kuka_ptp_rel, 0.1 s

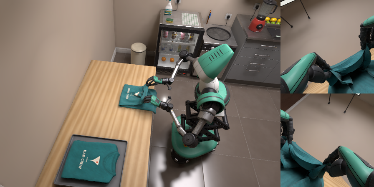R joints 81 58 -98 127 -41 -60 112, 571 -90 98, 81 24 -53, 52 9 85, 0, tips 12 40 124, 22 51 126, 3 53 126, -12 47 122, -28 49 109. L joints 51 55 -67 127 -42 -51 98, 568 84 95, 80 -25 -54, -54 9 -84, 0, tips 14 -39 125, 21 -52 126, 3 -54 126, -12 -48 122, -28 -50 110. Torso joints 152. Base. Camera 537 1141 1364, 5 -66 -75, -99 -13 5

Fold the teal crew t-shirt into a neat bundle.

R: PTP_REL {A1 -1.41, A2 -0.04, A3 -0.47, A4 0.12, A5 -2.71, A6 -1.12, A7 1.06}
L: PTP_REL {A1 -1.48, A2 0.02, A3 -0.36, A4 -0.01, A5 -3.21, A6 -0.42, A7 1.65}
